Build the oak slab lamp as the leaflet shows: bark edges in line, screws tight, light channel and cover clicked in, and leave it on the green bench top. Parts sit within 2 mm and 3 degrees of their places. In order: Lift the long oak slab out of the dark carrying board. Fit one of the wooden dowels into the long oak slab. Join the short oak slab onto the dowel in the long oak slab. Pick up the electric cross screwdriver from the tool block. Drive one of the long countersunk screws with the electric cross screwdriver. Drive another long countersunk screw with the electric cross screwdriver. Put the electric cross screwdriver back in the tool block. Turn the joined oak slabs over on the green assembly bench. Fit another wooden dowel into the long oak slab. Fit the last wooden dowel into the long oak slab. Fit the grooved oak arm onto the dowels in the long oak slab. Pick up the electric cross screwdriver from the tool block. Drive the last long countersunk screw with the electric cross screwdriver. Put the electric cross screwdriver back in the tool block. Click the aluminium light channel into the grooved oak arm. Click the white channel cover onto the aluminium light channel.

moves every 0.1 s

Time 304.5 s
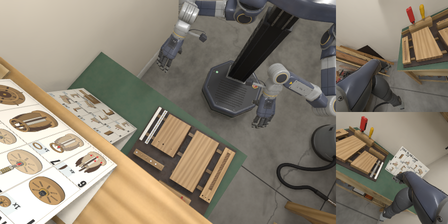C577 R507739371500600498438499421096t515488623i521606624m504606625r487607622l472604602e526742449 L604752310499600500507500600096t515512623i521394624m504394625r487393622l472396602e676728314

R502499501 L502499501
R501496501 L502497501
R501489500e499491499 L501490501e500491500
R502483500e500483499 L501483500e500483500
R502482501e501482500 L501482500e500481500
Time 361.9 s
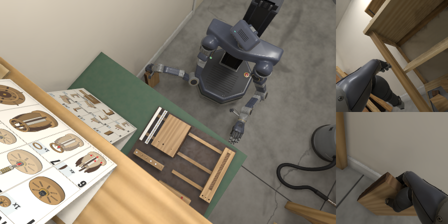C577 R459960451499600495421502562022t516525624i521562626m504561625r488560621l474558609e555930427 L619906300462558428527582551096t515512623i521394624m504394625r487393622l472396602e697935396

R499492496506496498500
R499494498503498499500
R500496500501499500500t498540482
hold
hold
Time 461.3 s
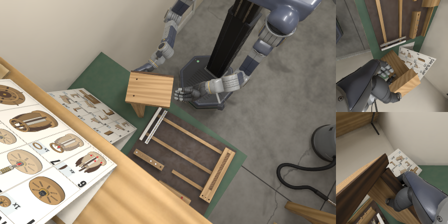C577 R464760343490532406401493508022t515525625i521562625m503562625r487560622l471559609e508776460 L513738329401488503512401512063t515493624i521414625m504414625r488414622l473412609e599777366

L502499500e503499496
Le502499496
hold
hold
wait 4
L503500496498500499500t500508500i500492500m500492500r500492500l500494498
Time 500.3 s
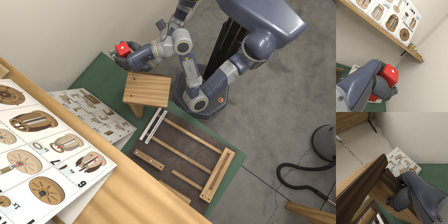C577 R462760342491532406400497508022t516525625i521562625m504562625r488562622l472560609e514781455 L455674348412525542543501590012t516473623i522440624m505452623r488447621l473430608e533731322

L501500502
L501501502
hold
hold
hold
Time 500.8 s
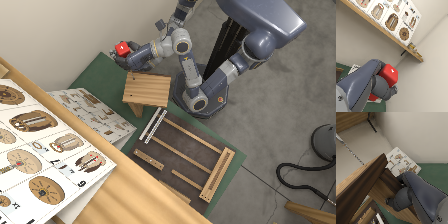C577 R462760343491532406400497508022t516525625i521562625m504562625r488562622l472560609e514781455 L454675348412525542543501590012t516473623i522440624m505452623r488447621l473430608e533732322

L502500501
L502502501
L502504501
L502504501
L502503501
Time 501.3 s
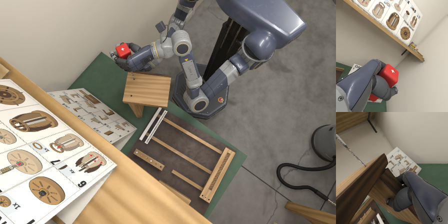C577 R462760343491532406400497508022t516525625i521562625m504562625r487562622l472560609e514781455 L454677348412525542543501590012t516473623i522440624m505452623r488447621l473430608e534733322

L502502502
hold
hold
hold
L502501501
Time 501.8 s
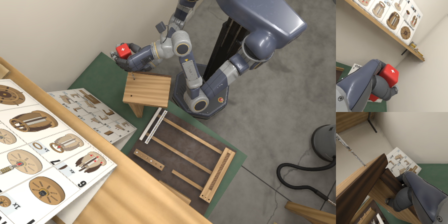C577 R462760343491532406400497508022t516525625i521562625m504562625r487562622l472560609e514781455 L454678348412525542543501590012t516473623i522440624m505452623r488447621l473430608e534734322

L502503501
Rt506540483l500498500 L501506501
L501508501
L502508501
L502507501
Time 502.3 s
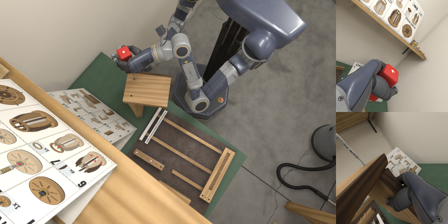C577 R462760343491532406400497508022t515525625i521562626m504562625r487562622l472560609e514781455 L454682348412525542543501590012t516473623i522440624m505452623r488447621l473430608e535738322

L502505501
L502503501
hold
hold
L502500501
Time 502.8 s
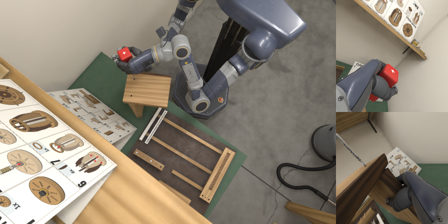C577 R462760343491532406400497508022t515525625i521562626m504562625r487562622l472560609e514781455 L454684348412525542543501590012t516473623i522440624m505452623r488447621l473430608e536740323

L502501501
L501503501
L501506501
L501508501
L500510501e505507498
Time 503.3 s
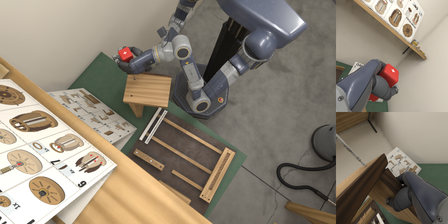C577 R462760343491532406400497508022t515525625i521562626m504562625r487562622l472560609e514781455 L455684348412524541543502590012t518473623i522440624m505452622r488447621l473430608e537741323

L499511501t498478494l500503500e505507498
L498511501t500474491i498512496m500502499r500502499l499501501
hold
hold
L498511502
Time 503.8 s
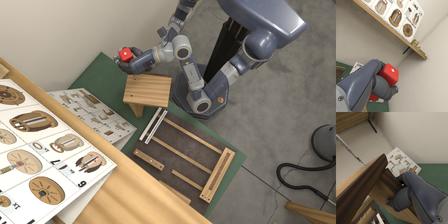C577 R462760343491532406400497508022t515525625i521562626m504562625r487562622l472560609e514781455 L455685348412525541543503590009t519471622i521441623m505453622r488447621l473429609e537740322

L498511502
L498511502
L498511502
L498511502
hold
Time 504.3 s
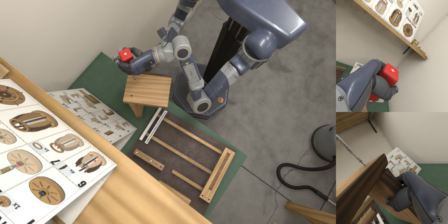C577 R462760343491532406400497508022t515525625i521562626m504562625r487562622l472560609e514781455 L455685348412525541543503590009t519471622i521441623m505453622r488447621l473429609e537741322

L498511502
hold
L499511503
L499511503
hold
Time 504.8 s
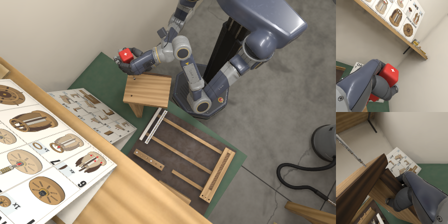C577 R462760343491532406400497508022t515525625i521562626m504562625r487562622l472560609e514781455 L455686348412525540542503591009t519471622i521441623m505453622r488447621l473429609e538741322

L498511502
hold
L498511502
hold
L499511503
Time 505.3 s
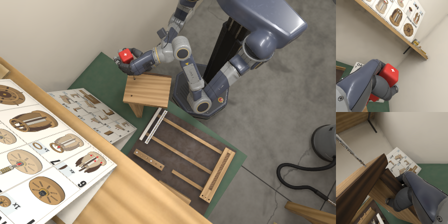C577 R462760343491532406400497508022t515525625i521562626m504562625r487562622l472560609e514781455 L455686348412525540542503591009t519471622i521441623m505453622r488447621l473430609e538742322

hold
L498511503
hold
L498511502
hold
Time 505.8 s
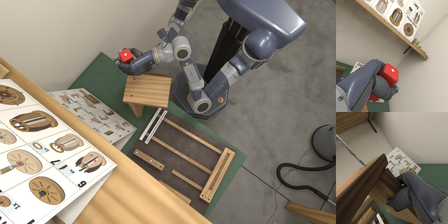C577 R462760343491532406400497509022t515525625i521562626m504562625r487562622l472560609e514781455 L455686348412525540542503591009t519471622i521441623m505453622r488447621l473430609e538742322

L499511502
hold
L498511503
L498511503
hold
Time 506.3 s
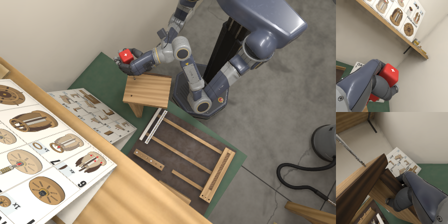C577 R462760343491532406400497509022t515525625i521562626m504562625r487562622l472560609e514781455 L455687348412525540542503591009t519471622i521441623m505453622r488447621l473430609e538742322

L498511502
hold
L499511502
L499511503
hold
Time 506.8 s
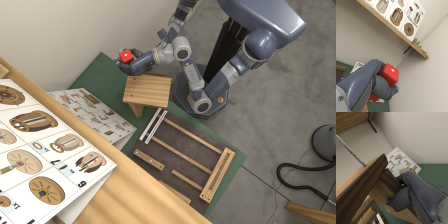C577 R462760343491532406400497509022t515525625i521562625m504562625r487562622l472560609e514781455 L455687348412525540542503591009t519471622i521441623m505453622r488447621l473430609e538743322

L498511503
hold
hold
hold
L498511502
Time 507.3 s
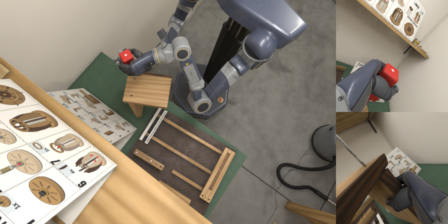C577 R462760343491532406400497509022t515525625i521562625m504562625r487562622l472560609e514781455 L455687348412525540542503591009t519471622i521441623m505453622r488447621l473430609e538743322

hold
hold
L499511503
Rt508540483l500497499
L498512503
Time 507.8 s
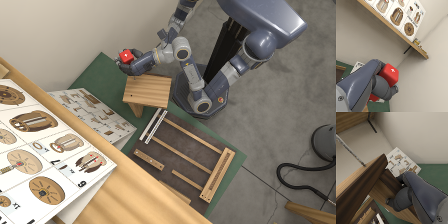C577 R462760343491532406400497509022t515525625i521562625m504562625r487562622l472560609e514781455 L455688348412525540542503591009t519471622i521441623m505453622r488447621l473430609e538743322

L498512502
R500498501499499499500
hold
L498512503
R501498501
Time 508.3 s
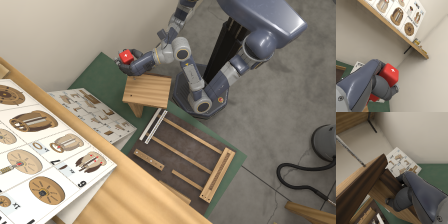C577 R462760343491532406400497508022t516525625i521562625m504562625r487561622l472559609e514781455 L455688348412525540542503591009t519471622i521441623m505453622r488447621l473430609e539743322

L499512503
L499513502
L498513502
hold
hold
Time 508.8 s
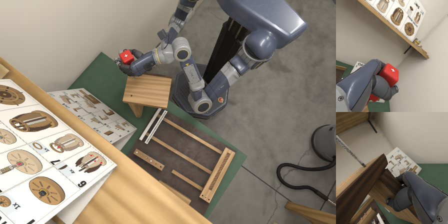C577 R462760343491532406400497508022t516525625i521562625m504562625r487561622l472559609e514781455 L455688348412525540542503591009t520471622i521441623m505453622r488447621l473430609e539744322

L498513503
L498513503
hold
L498513502
L498514502
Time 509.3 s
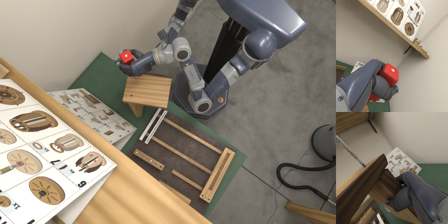C577 R462760343491532406400497508022t516525625i521562625m504562625r487561622l472559609e514781455 L455689348412525540542503591009t520471622i521441623m505453622r488447621l473430609e539744323

hold
hold
L497514503
hold
hold
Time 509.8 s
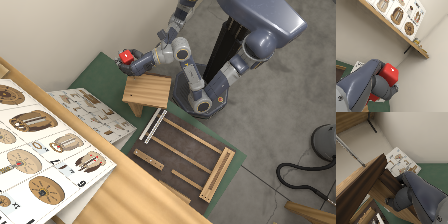C577 R462760343491532406400497508022t516525625i521562625m504562625r487561622l472559609e514781455 L455689348412525539542503591009t520471622i521441623m505453622r488447621l473430609e539744323

hold
hold
hold
hold
hold
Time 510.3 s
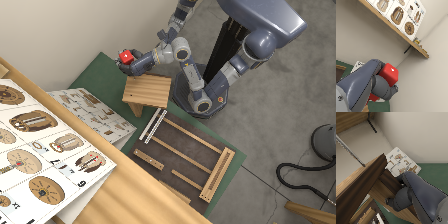C577 R462760343491532406400497508022t516525625i521562625m504562625r487561622l472559609e514781455 L455689348412525539541503591009t520471622i521441623m505453622r488447621l473430609e539744323

hold
hold
hold
Rt506540483l501498500
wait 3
L500501502501501500500
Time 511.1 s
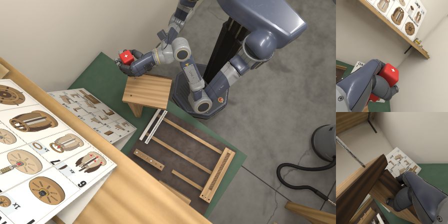C577 R462760343491532406400497508022t515525625i521562625m504562625r487561622l472559609e514781455 L455689348412526539541503591009t520471622i521441623m505453622r488447621l473430609e539744323

L501491502500500500500
L501481501e494487497
L503475498e494484494
L505476490499499502500t502476492e497485493
L506481480498498502500e502490491
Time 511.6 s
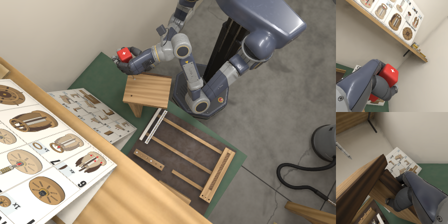C577 R462760343492532406400497508022t515525625i521562625m504562625r487561622l472560609e514781455 L455680344411525537540504592009t517471622i520441623m505453622r488447621l472429609e536737321

L505489468497496502500e509498487
L505499459497495502500e516507485
L505509453497495502500t503476493r500501500e522516486
L505516451496495502500e526521489
L505522453497495501500e527524492
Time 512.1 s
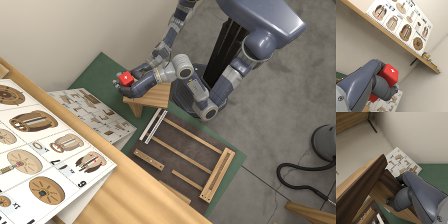C577 R462760343492532406400497508022t515525625i521562625m504562625r487561622l472560609e514781455 L457683320407524528531511594009t518471622i520441623m505453622r488447621l472429609e545742314

L505527456498496501500e527526496
L505532460498497501500e528528500
L505536462499497500500e528527504
L505539464500497500500e527525506
L506540466501498500500t504476492r500502499
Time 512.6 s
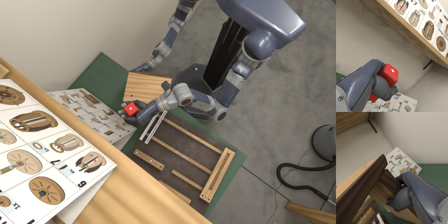C577 R462760343492532406400497508022t515525625i521562625m504562625r487561622l472560609e515781455 L459703298405523523526513596009t518471622i520441623m505453622r488447621l472430609e560756315

L507541467502498499500
L508540466502498499500
L509539465502498499500
L511538464502498499500e520509502
L512535462503498499500
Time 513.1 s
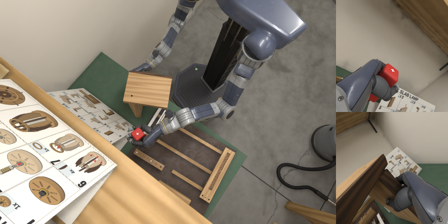C577 R462760343492532406400497508022t515525625i521562625m504562625r487561622l472560609e514781455 L463725278405523521523508597008t519471621i520441623m505453622r487447621l472430609e572766319

L513533461503498498500
Rt508540483i499482493m500492497l500496499 L513531462503497498500
L513529464503497499500
L511526470503498499500
L509524478502498499500
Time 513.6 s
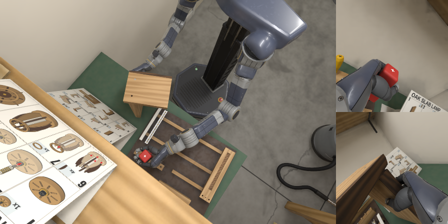C577 R462760343492532406400497508022t515525625i521562625m504562625r487561622l472560609e514781455 L469742259405524518519502598008t519471621i520441623m505453622r487447621l472430609e579767318

L506521488
L503520495e505501501
L501516500e504501501
L501511502500500499500t503477493l501502500
L501507502
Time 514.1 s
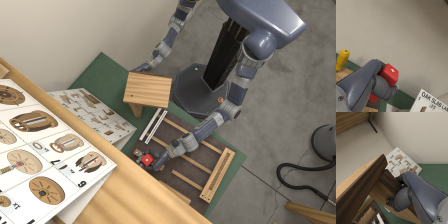C577 R462760343492532406400497508022t515525625i521562625m504562625r487561622l472559609e515781455 L470751256405524518518501598009t519471622i520441623m505453622r487447621l472430609e581768319

L501503501
L501501501
hold
hold
hold
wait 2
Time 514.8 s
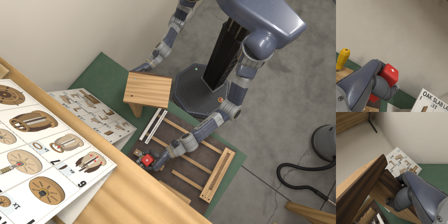C577 R462760343492532406400497508022t515525625i521562625m504562625r487561622l472559609e515781455 L470753256405524518518501598009t520471622i520441623m505453622r487447621l472430609e581768320

L500497502
hold
hold
hold
L502499500499500500500
R500499501 L503500499498500500500
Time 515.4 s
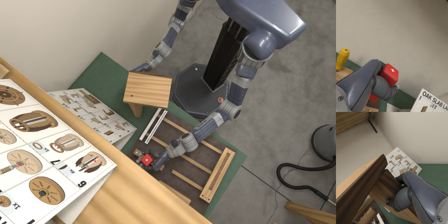C577 R462760343492532406400497508022t515525625i521562625m504562625r487561622l472559609e515781455 L470752256405524517518502598009t520471622i520441623m505453622r487447621l472430609e581768319

R499499501 L503502500498499500500
R499500502500500498500 L502502501
R498500502500500497500
R498500502
R499500502499500498500
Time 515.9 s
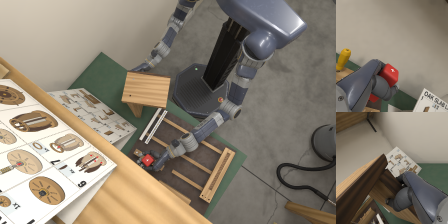C577 R461760343492532406400498508022t516525625i521562625m504562625r487561622l472559609e513781455 L470754255404524516518503598009t520471622i520441623m505453622r487447621l472430609e582768320

R500500501499500498500 Lt502477493l502502499
hold
hold
L501499500
Lm500502499l501500500
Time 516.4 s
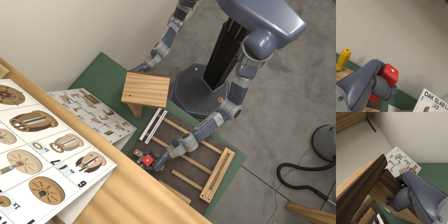C577 R460760343492532405400499508022t516525625i521562625m504562625r487561622l472559609e513781455 L470754255404524516518503598009t519471622i520441623m505453622r487448621l473431609e582768320

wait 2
L500499501
L500500501
L500501501
L501502501
L501502501
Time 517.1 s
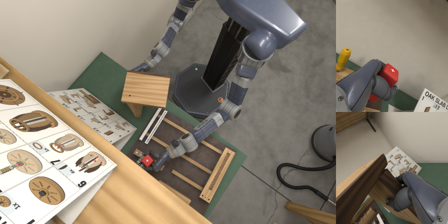C577 R460760343492532405400499508022t516525625i521562625m504562625r488561622l472559609e513781455 L470754255404524516518504598008t519471622i520441623m504453622r487448621l473430609e582768320

L501503501
L501504501
L500505501
hold
hold
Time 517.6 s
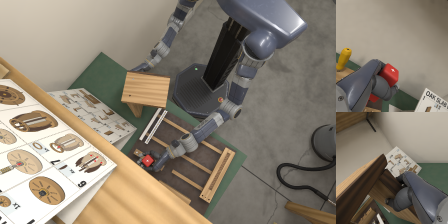C577 R460760343492532405400499508022t516525625i521562625m504562625r488561622l472559609e513781455 L470755255404524516517504598008t520471622i520441623m504454622r487448620l473430609e582768320

hold
hold
L501501502500501500500
L501498502
L500496501
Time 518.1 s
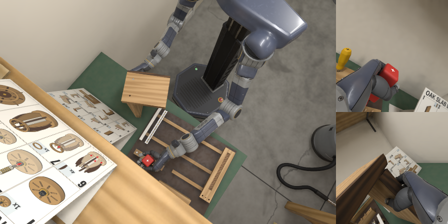C577 R460760343492532405400499508022t516525625i521562625m504562625r488561622l472559609e513781455 L470755255405525517518503598008t520471622i520441623m504454622r487448620l473431609e582768320

L500494501
L501493501
L501492501
L501492501
L501492502
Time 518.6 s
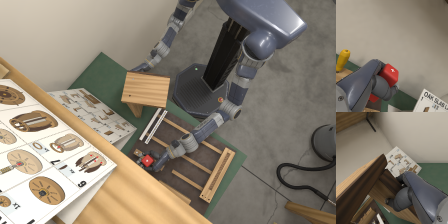C577 R460760343492532405400499508022t516525625i521562625m504562625r488561622l472559609e513781455 L470753255404524517518504598008t519471622i520441623m504454622r487448621l473430609e581768320

L501492502
L501491502
L500489501
L500489501
L501489501
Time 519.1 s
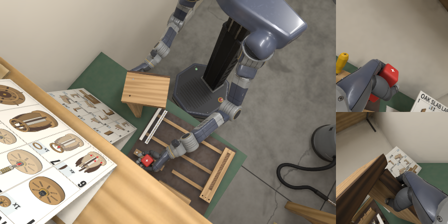C577 R460760343492532405400499508022t516525625i521562625m504562625r488561622l472559609e513781455 L470748255404524517518504598008t519471622i520441623m504454622r487448621l473430609e581767319

L501489502
Rt506540483i499483494m501493498r500496499 L501488502
L500488502
L500488501m500500499l500500501
L501488501
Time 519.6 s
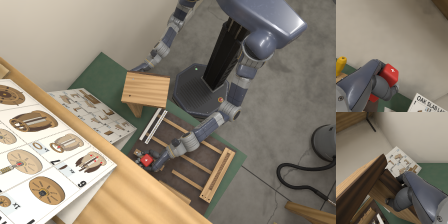C577 R460760343492532405400499508022t516525625i521562626m505562626r487561622l472559609e513781455 L470743255404524517518504598008t519471622i520441623m504454621r487447621l473430609e580766317

L501492501
hold
hold
Lm500500501r501502499l501502499
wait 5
L501502501
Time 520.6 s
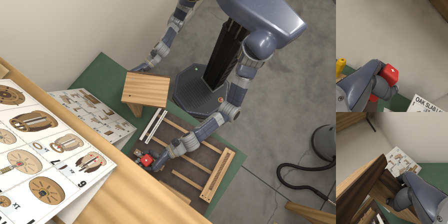C577 R460760343492532405400499508022t516525625i521562626m505562626r487561622l472559609e513781455 L470741255404524517518504598009t519471622i520441623m504452622r488448620l473430609e579765317

L501506502
L501511502
L501514502e504503502
L501515502i500512496m500502499r500501500l500501500e505503502
L501514502
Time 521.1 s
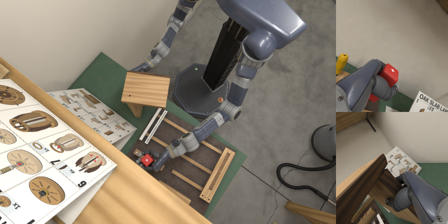C577 R460760343492532405400499508022t516525625i521562626m505562626r487561622l472559609e513781455 L470748256404524517518504598009t519471622i520442623m504453622r488447620l473430609e581767318

L501511502
L501509501
L501506501
L501504501
hold
